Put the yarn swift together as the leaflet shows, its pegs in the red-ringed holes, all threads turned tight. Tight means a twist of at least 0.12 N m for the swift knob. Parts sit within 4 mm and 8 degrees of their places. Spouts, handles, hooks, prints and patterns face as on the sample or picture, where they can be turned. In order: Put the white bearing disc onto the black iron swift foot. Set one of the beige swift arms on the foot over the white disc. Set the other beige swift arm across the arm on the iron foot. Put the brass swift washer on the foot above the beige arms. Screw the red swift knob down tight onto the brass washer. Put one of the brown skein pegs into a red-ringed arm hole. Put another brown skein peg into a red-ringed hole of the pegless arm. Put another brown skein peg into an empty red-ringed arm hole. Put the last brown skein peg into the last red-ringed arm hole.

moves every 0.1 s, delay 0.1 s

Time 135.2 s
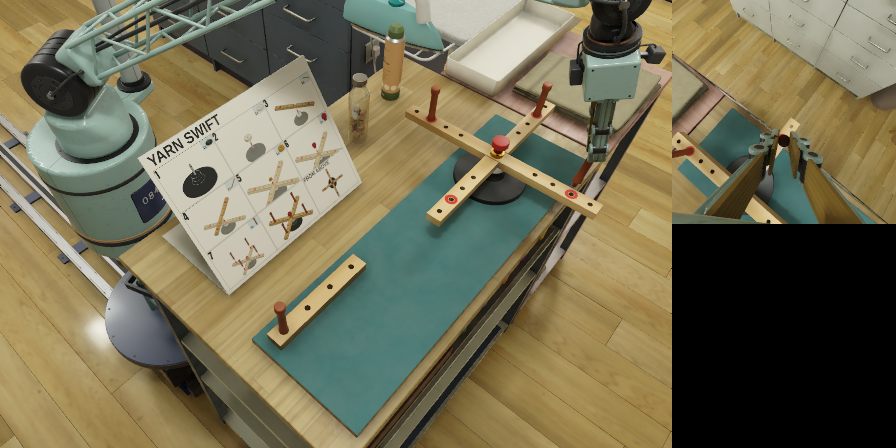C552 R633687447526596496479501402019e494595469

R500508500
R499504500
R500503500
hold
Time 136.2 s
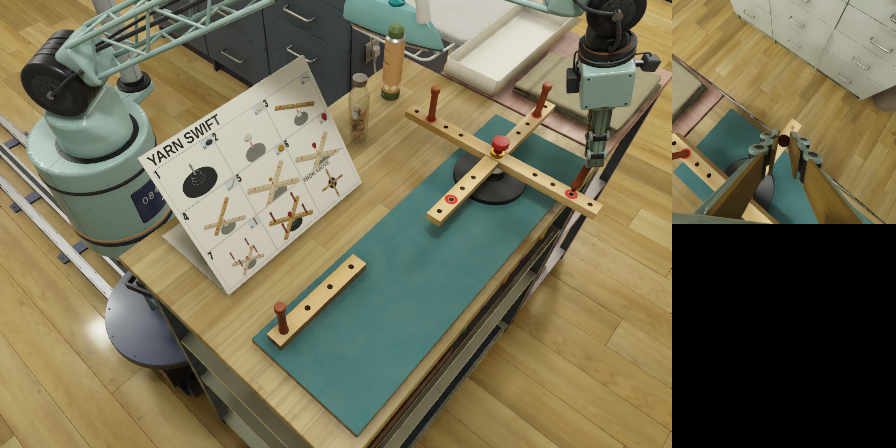C552 R633691447527596496480502402019e494595469

R499505498
R499504498
R499504499
R500505500
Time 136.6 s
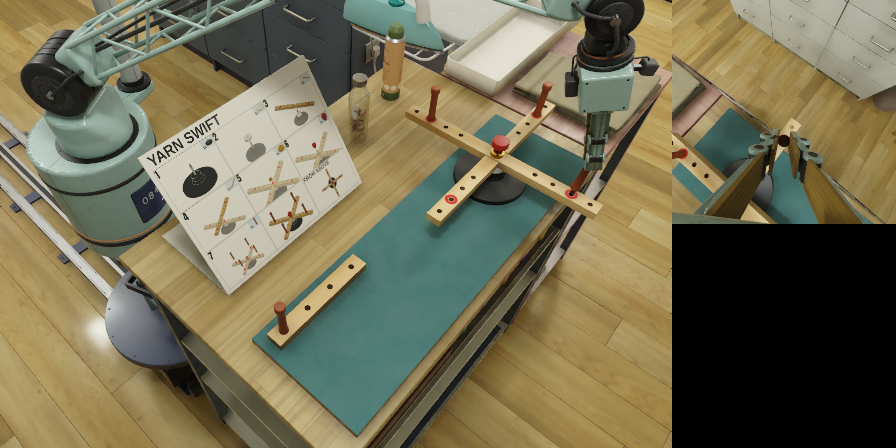C552 R632693446527596496480502402019e494595469

R500505500
R500506500
R500506500
R500505500
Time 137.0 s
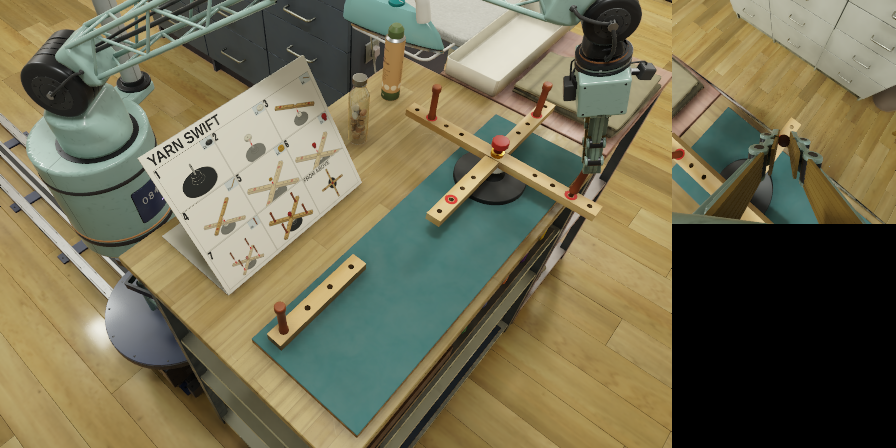C552 R632695446527596496480502402019e494595469

R500507500
R500508500
R500508500
R500509500
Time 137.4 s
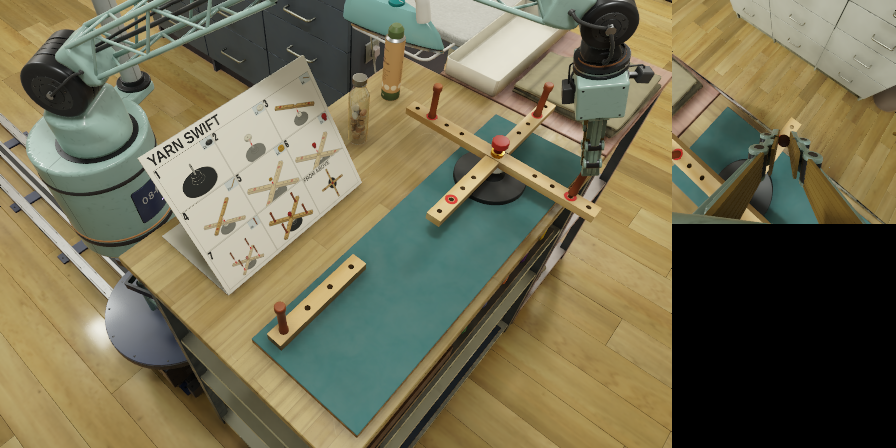C552 R632697446527596496480502402019e494596469

R500510500
R500511500
R500512500
R501513500
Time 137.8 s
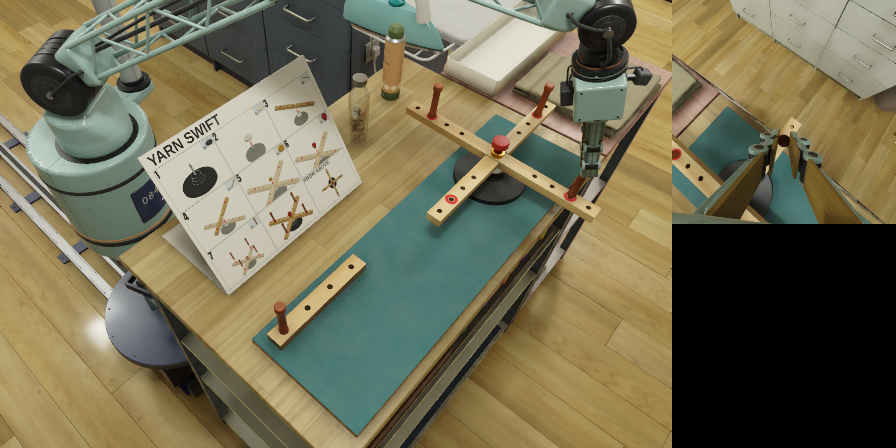C552 R632698446528596496480502402019e494596469

R501513500
R500513500
R500513500
R500512500
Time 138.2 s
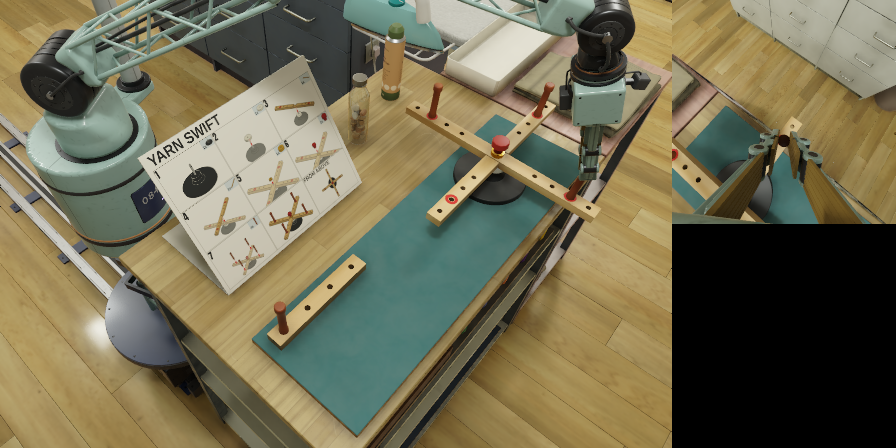C552 R632700446527596496480502402019e495597469

R500513500
hold
hold
R498501502498500499500
R496492503497500497517
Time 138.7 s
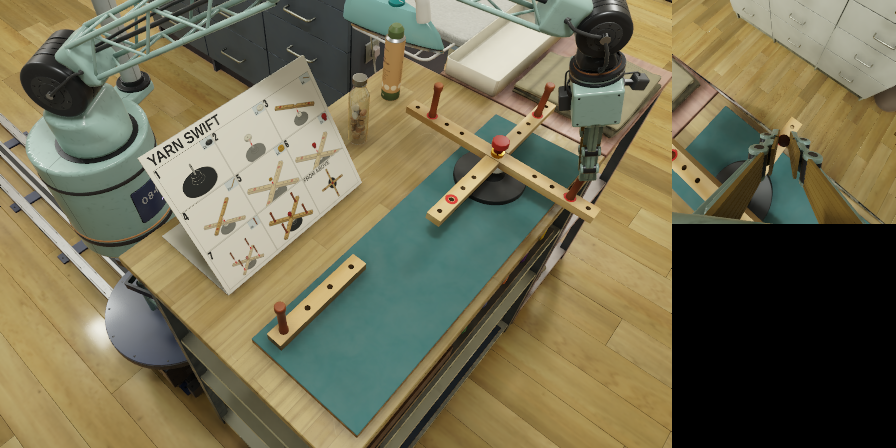C552 R632700446528596496479502402019e495596468

R496491503497500498500
hold
hold
R500500500
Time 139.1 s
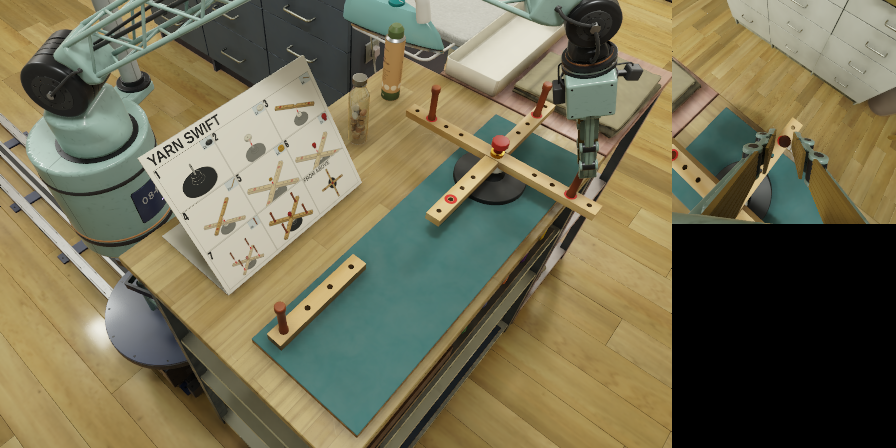C552 R631697447531595493480499402037e491590471

R500493500
R499486499
R491478495
R481474491500500501503
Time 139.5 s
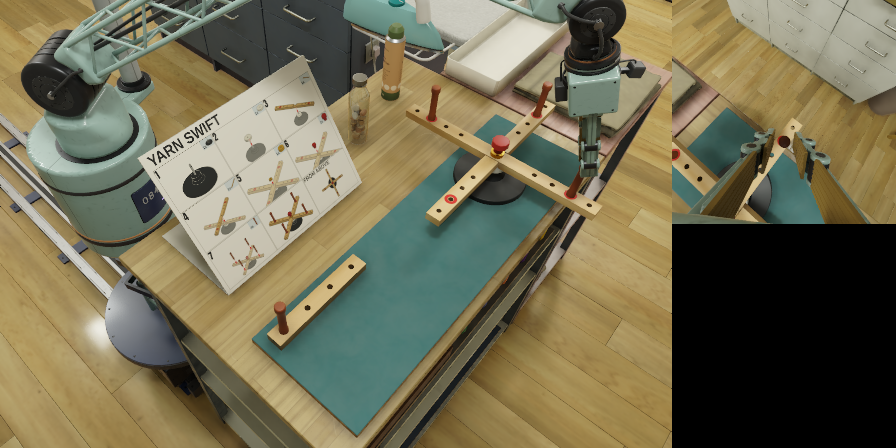C552 R631695447531595493480499402036e491589471

R467481484501500502500
R457495479501500503500
R452503476501500504500
R451503476501500504500
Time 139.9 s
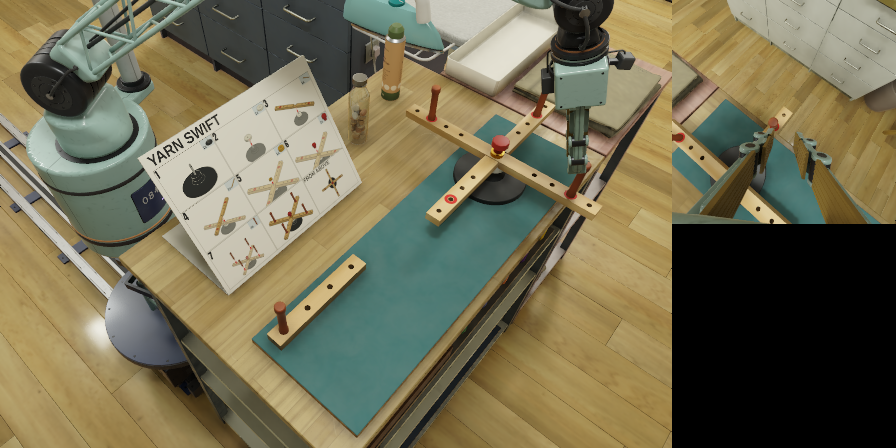C552 R618688441529595493480499402039e481576468

R451502476501500504500
R451502476501500505500
R452502477501500505500
R452503476501500506500
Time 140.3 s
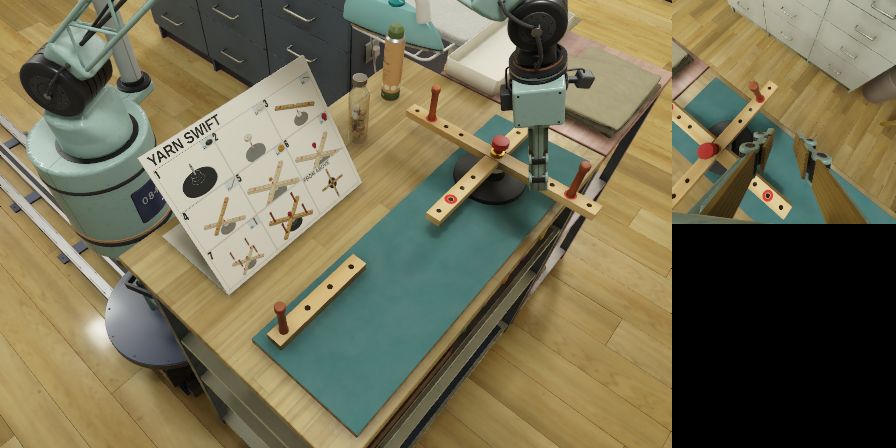C552 R597689430527596494480500402039e468563463

R452502476
R452503476501500505500
R451502476501500506500
R452502476500500506500
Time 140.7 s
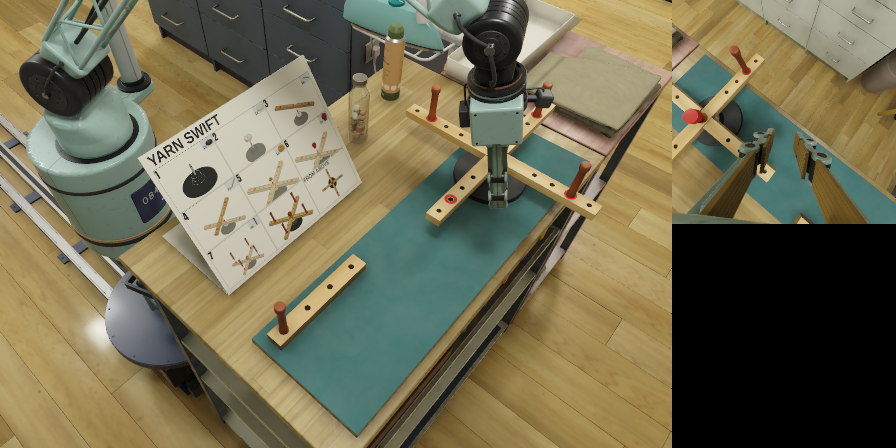C552 R575690420523597496480500402039e457553457

R453503476500500505500
R452503476500501505500
R452503475501501505500
R453502476501500505500
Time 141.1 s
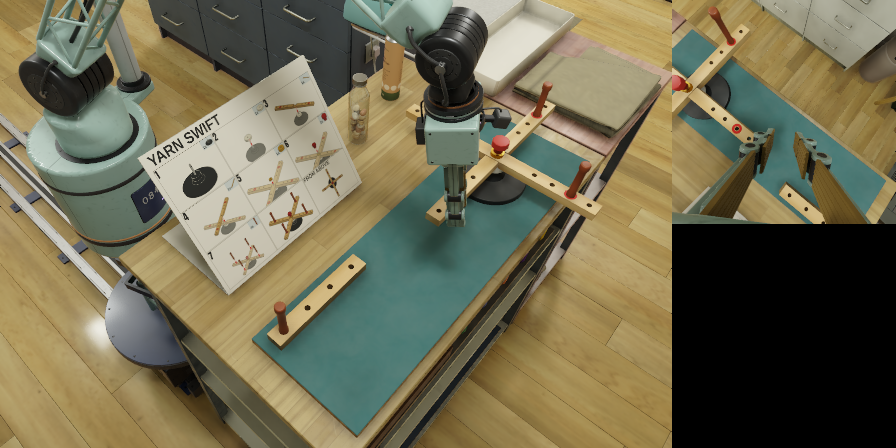C552 R554691410518598496480500402039e446546453

R452502476501500505500
R452503476500500505500
R452503476500500505500
R452503476500500505500
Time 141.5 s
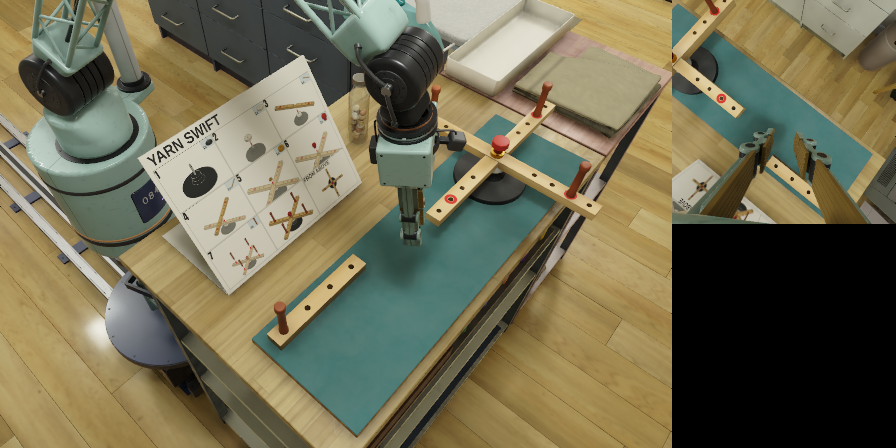C552 R533692400514599497480500402039e436541448

R452502476500500505500
R452502476501500505500
R452503475501501505500
R452503475500501505500
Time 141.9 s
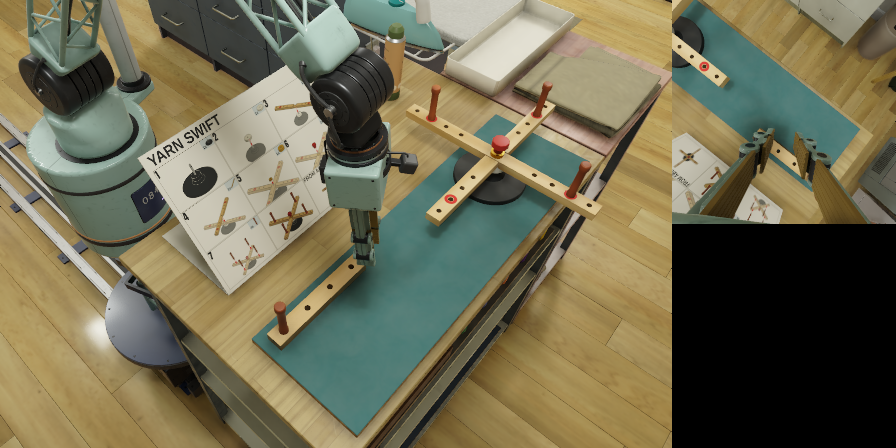C552 R512693390510600499480501402039e426537443

R453502476500500505500
R452502476500500505500
R453502475500500505500
R455503477500500505500
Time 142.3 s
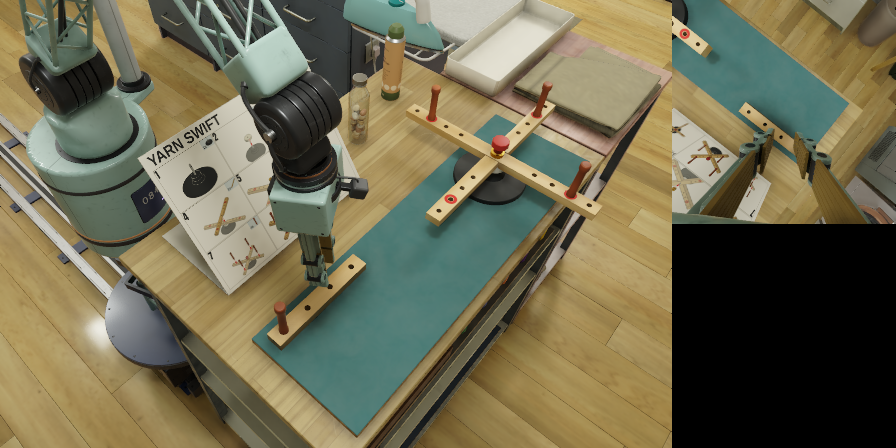C552 R490694379506600500479501402039e417534439

R465507481
R476511487500500504500
R488512493
R497511497
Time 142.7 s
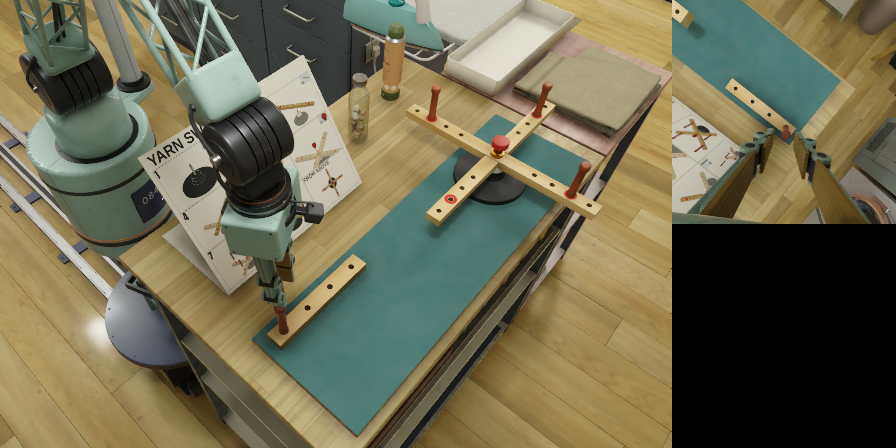C552 R474697372502600501480501402039e411534434

R500508499
R501504499
hold
R500500500
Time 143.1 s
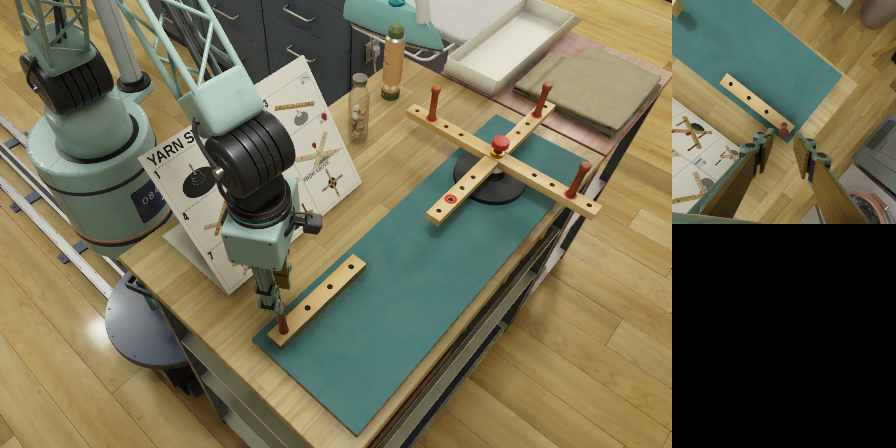C552 R474701371500600501480501402039e413535432

hold
hold
R500505500
R500511500
R501518500
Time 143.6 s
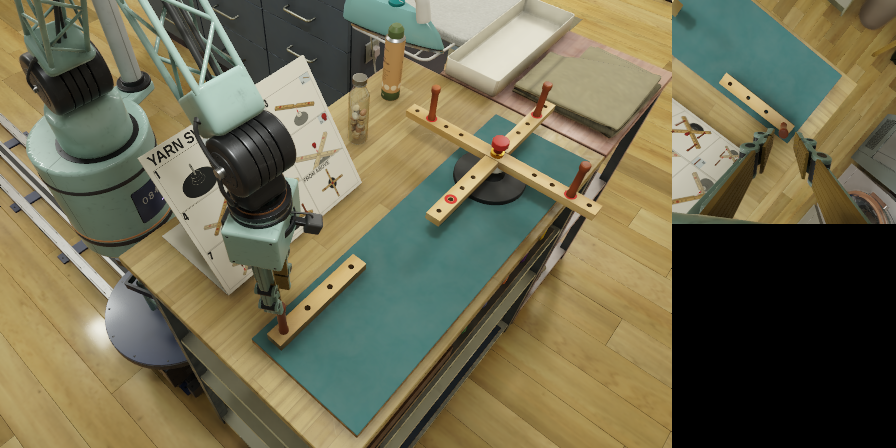C552 R474701371500600500480500402039e413536432

R501522501
R500521501
R500515500
R500509500
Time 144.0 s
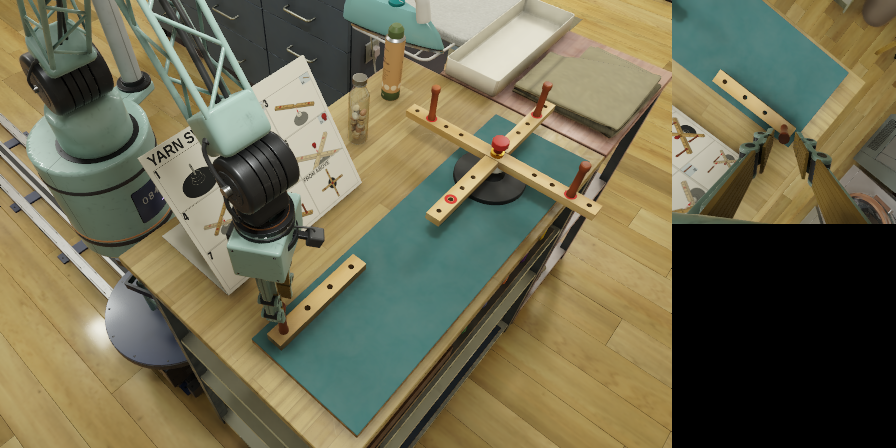C552 R474710371500600501480500402039e417539428

R500505500
R500502500
hold
R500500500500500500473
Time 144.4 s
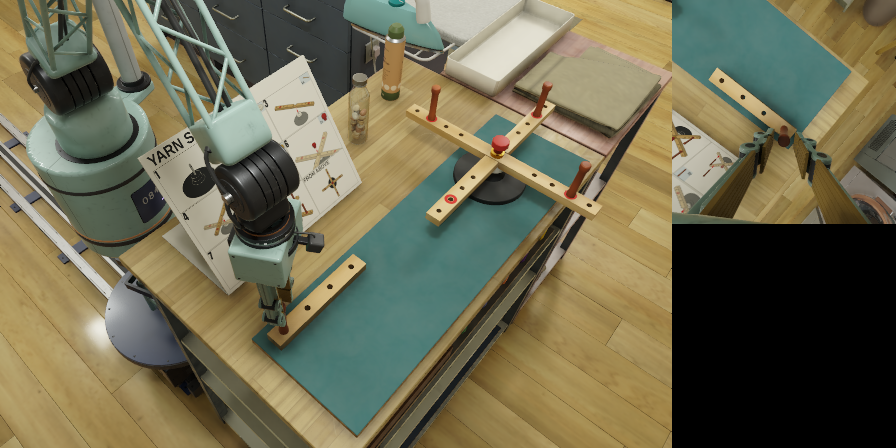C552 R474713371500600500480500402039e418540427

hold
hold
hold
hold
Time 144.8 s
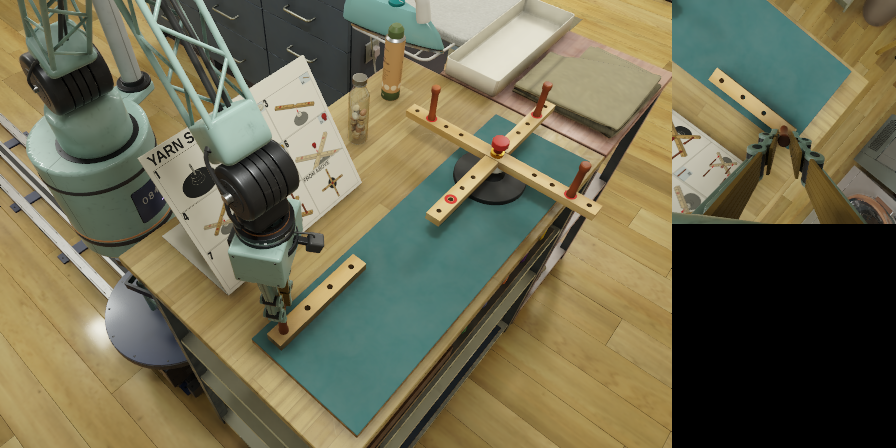C552 R474713371500600500480500402021e418540427

hold
hold
hold
R500500500500500500490
hold
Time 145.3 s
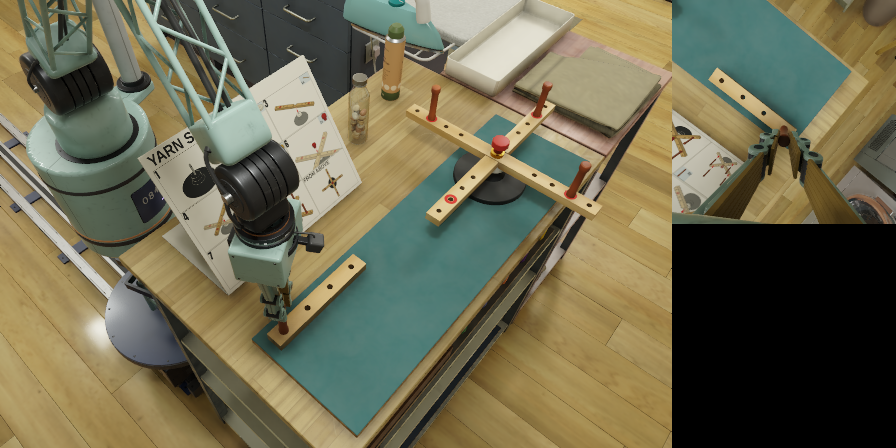C552 R474713371500600500480500402020e418540427

hold
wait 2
R500494500
R501486501
R505475505
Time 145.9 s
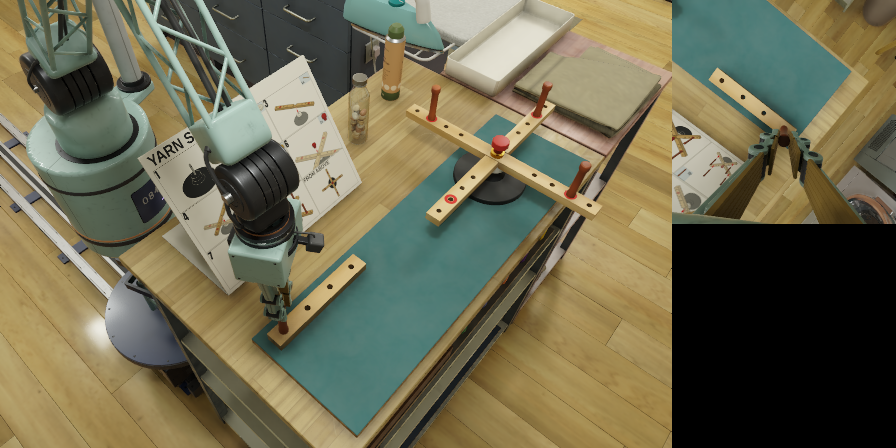C552 R474712371500600500480500402020e418540427

R512469510
R524474520
R534485528501500500500
R541492533
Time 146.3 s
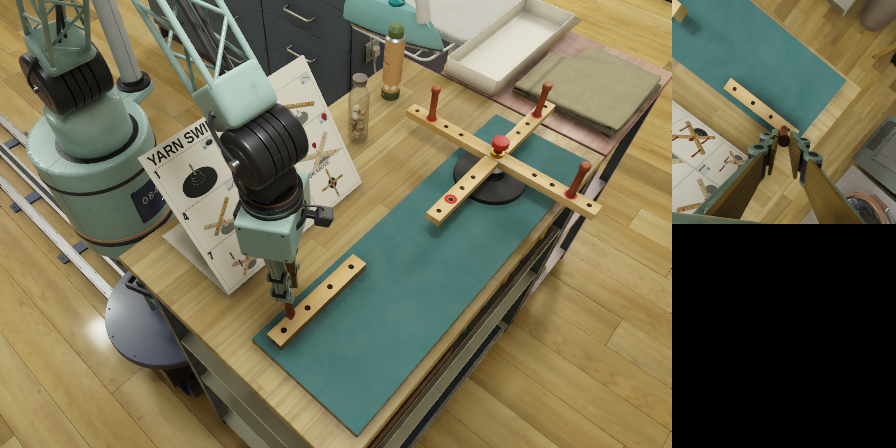C552 R479700376500600500479500402020e416535435

R541493534
R540493534502500498500
R541493533
R540493534
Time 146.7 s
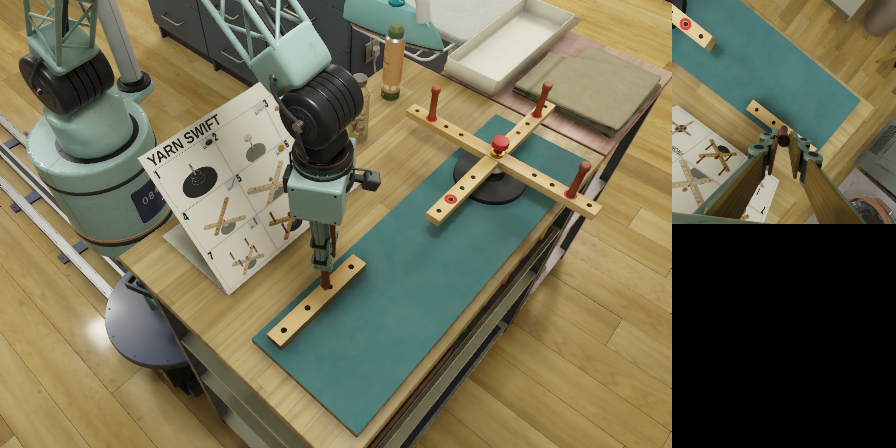C552 R497697390499600500479500402020e424536443

R541494534502500498500
R540494534
R540493534502500498500
R541492534
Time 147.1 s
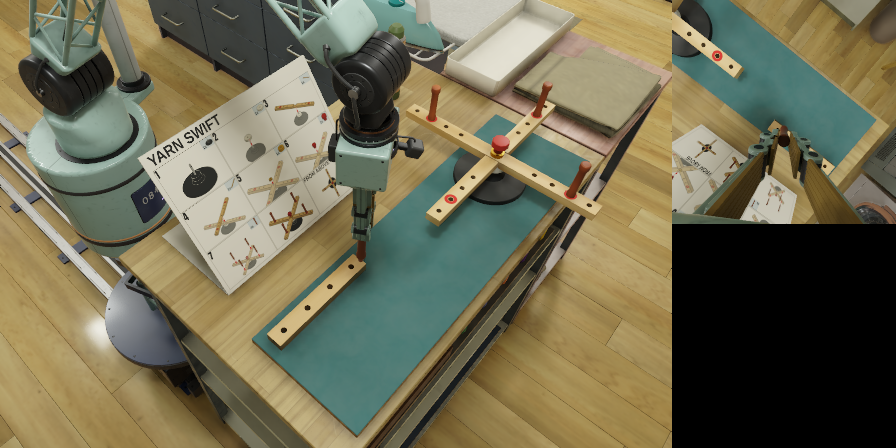C552 R515694405500600501479501402020e432538450

R541493533502500498500
R540494533
R540494533
R540493533501500497500
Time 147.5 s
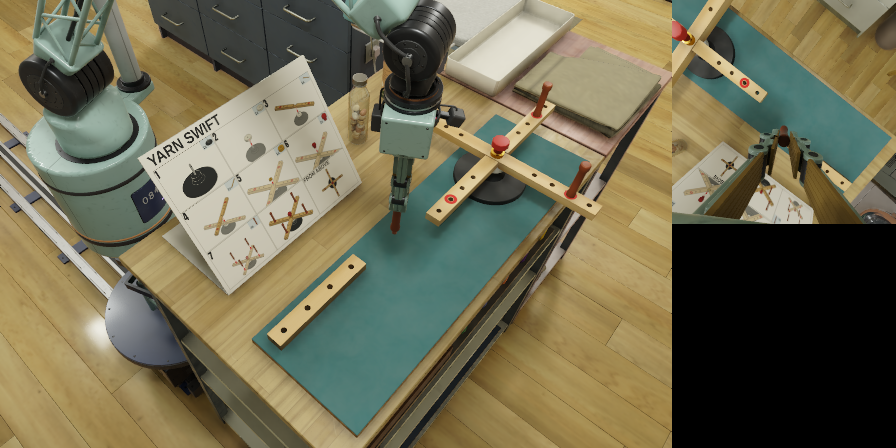C552 R532690419501600502479502402020e440541456

R540493533
R540492533502500498500
R538494532502500498500
R532498526
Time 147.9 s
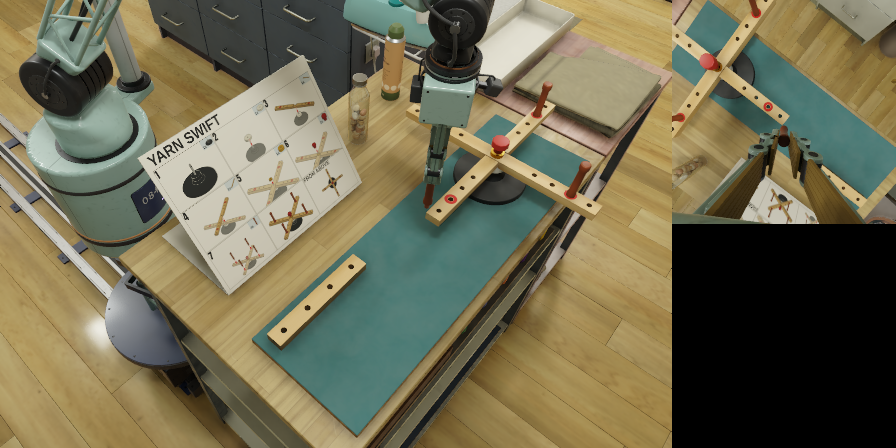C552 R550686434502600502479503402020e449546463

R525500520
R515506511
R507511505
R501510501
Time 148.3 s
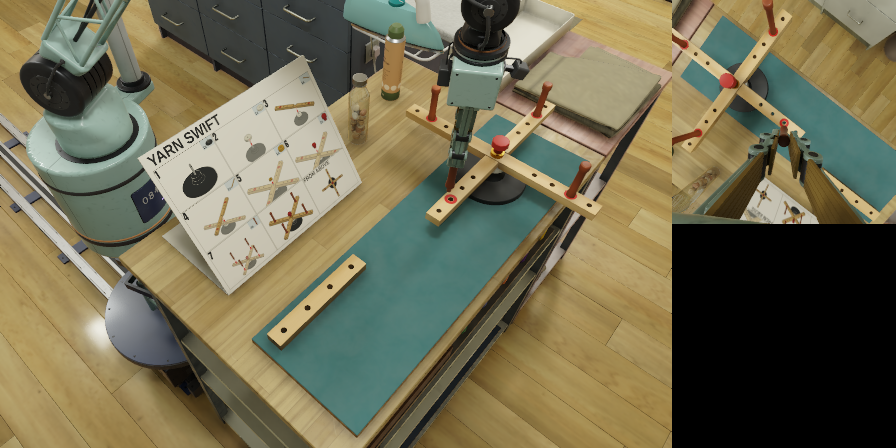C552 R561687443503600503479503402020e456550466

R500507500
R500505499
R500504500
R500502500
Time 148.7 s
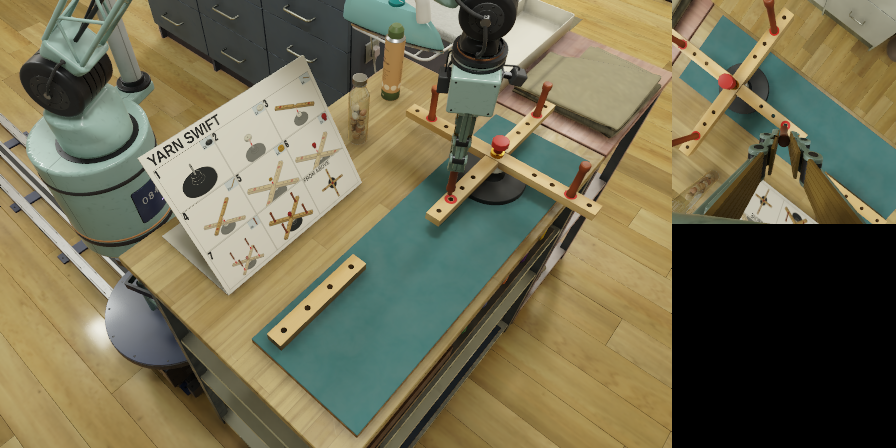C552 R562690444504600504479504402020e457551466

hold
hold
R500501499
R501502499
R502504498
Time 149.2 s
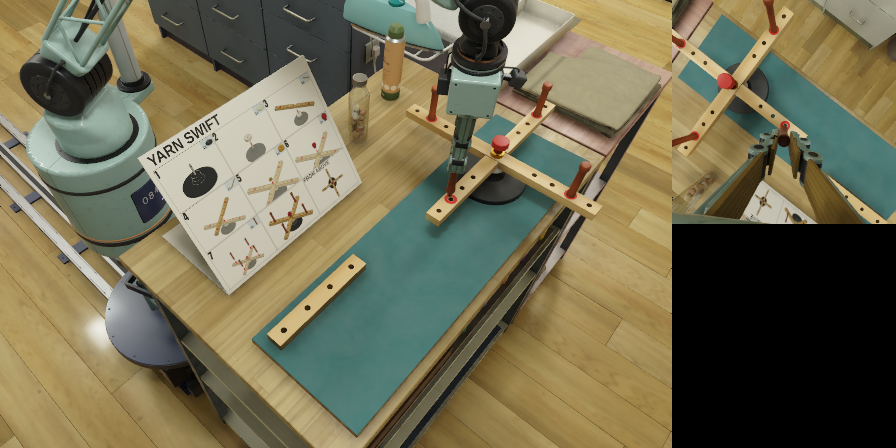C552 R562691443504600504479504402020e457551466

R502504498
R501505498
R501504499500500499500
R501505500
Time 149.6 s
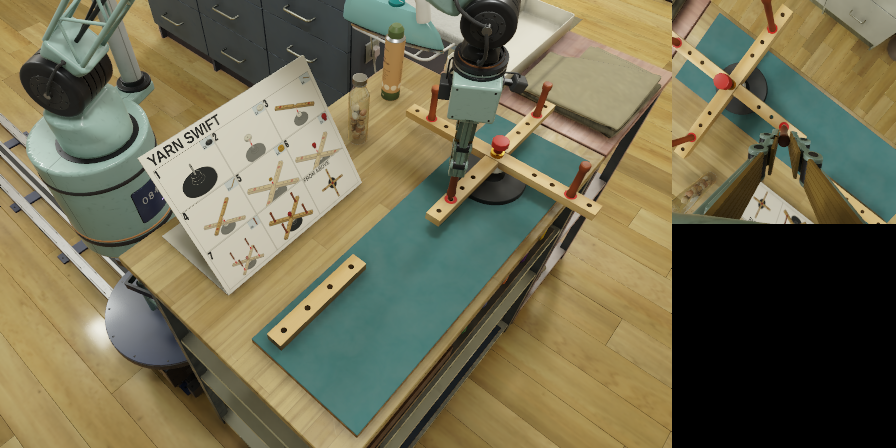C552 R562693443504600504479504402020e458553465

R500505500
R500506501
R500506501
R500505500
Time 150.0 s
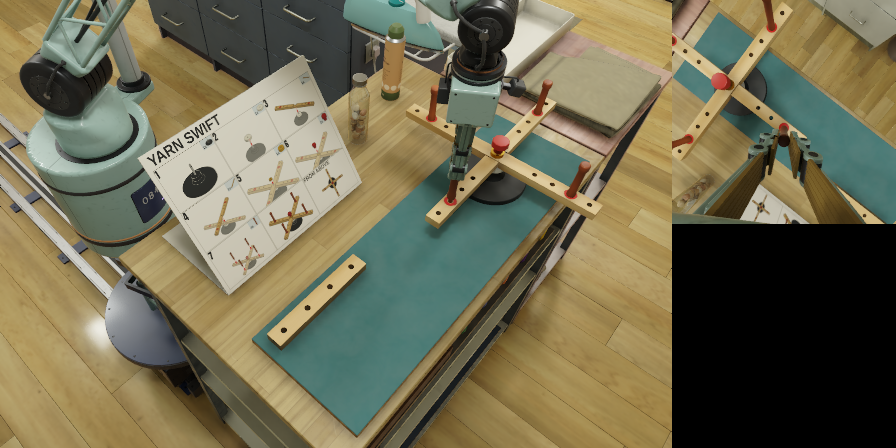C552 R563695443504600504479504402020e459553465

R499506500
R499507500
R500507500
R500507500
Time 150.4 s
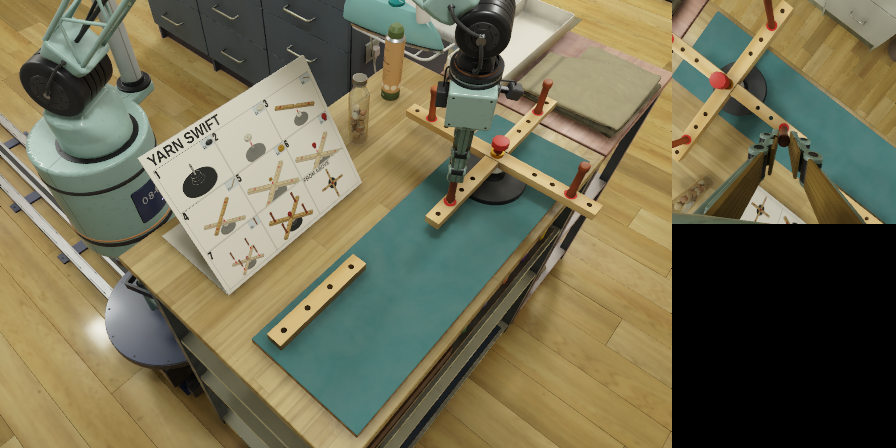C552 R562697443505600504479505402020e459553465

R500508500
R500509500
R500509500
R500509500
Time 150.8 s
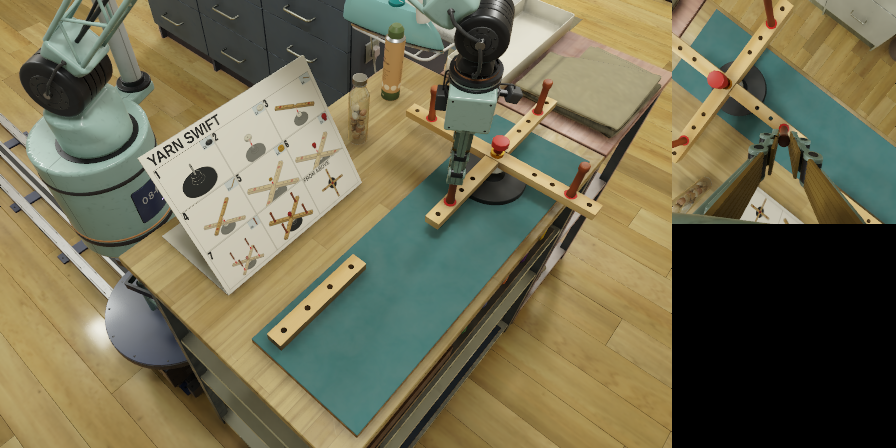C552 R563699443505600504479505402020e460554465

R500509500
R500510500
R500511500
R500512500
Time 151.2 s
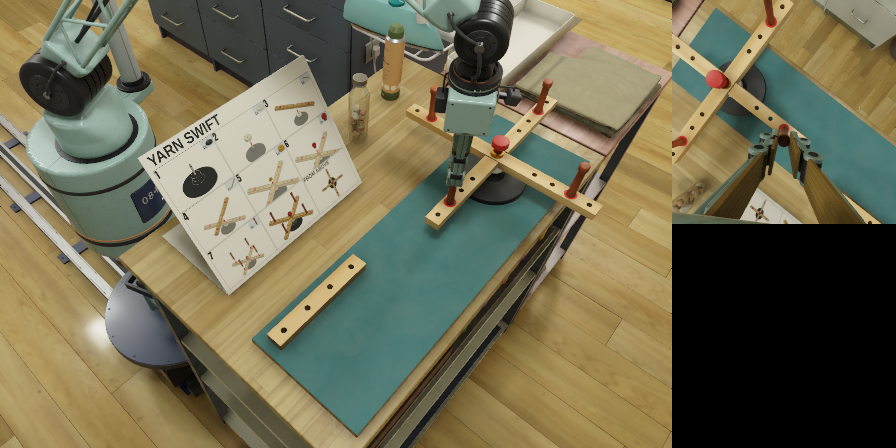C552 R563700443505600504479505402020e461555465

hold
hold
hold
R502500502497500503500
R504491504496500504516
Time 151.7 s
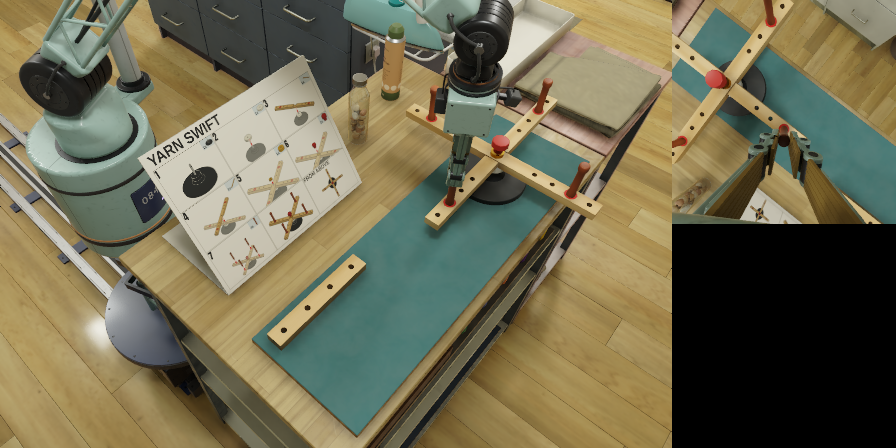C552 R562700443505600504479505402020e461555464

R503492503496500503500
R500495500498500501500
R500499500
R501500501
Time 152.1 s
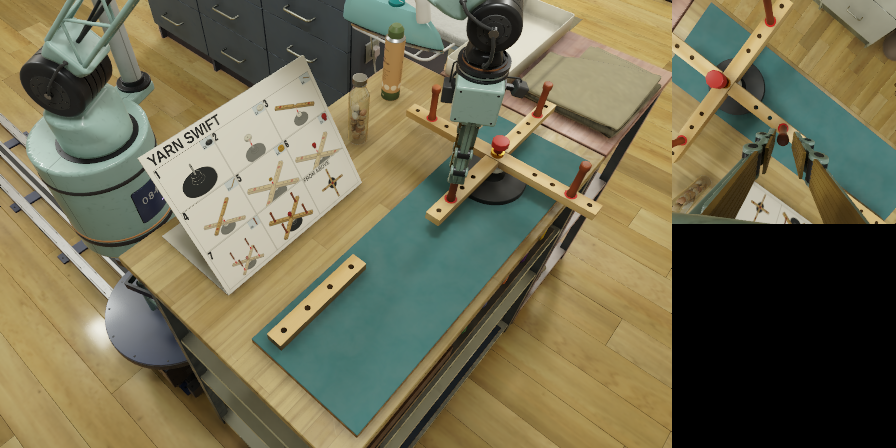C552 R563697443501600500479500402036e462556467

R500494501
R500485500
R498472500
R495462500500500500540
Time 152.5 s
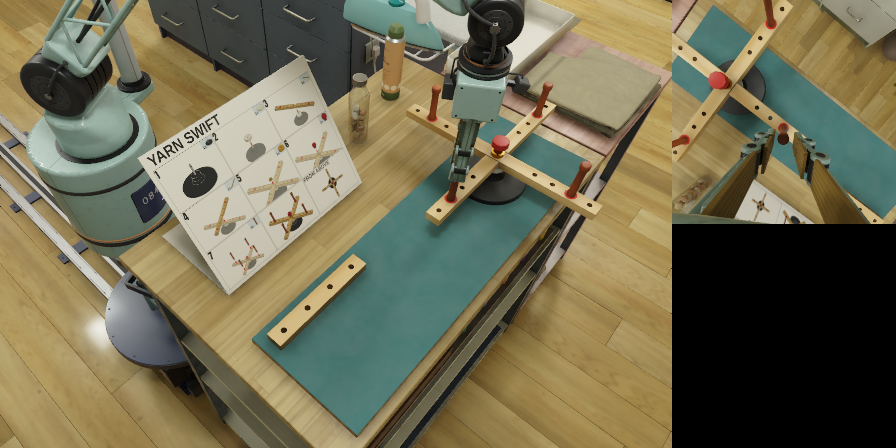C552 R564694444501600500479500402036e461554467

R485458502500500500540
R477462503500500500540
R476474503501500501540
R481485502501500501540
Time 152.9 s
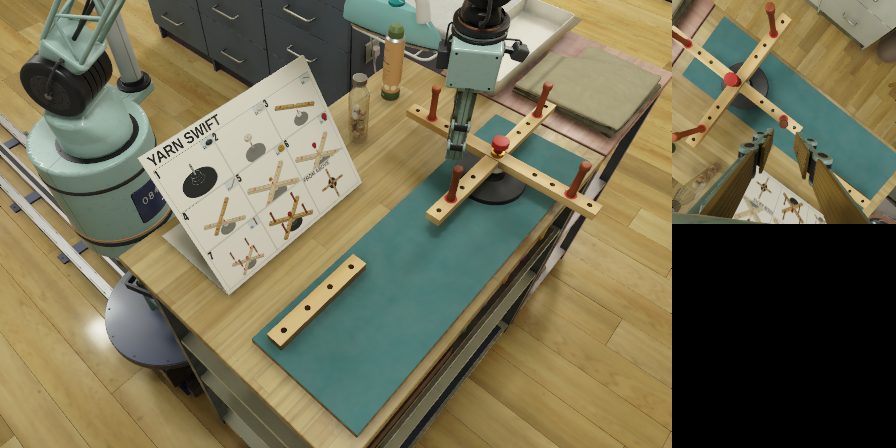C552 R558678444502600499479500402048e451546470

R489494501500500502528
R493497501
hold
hold
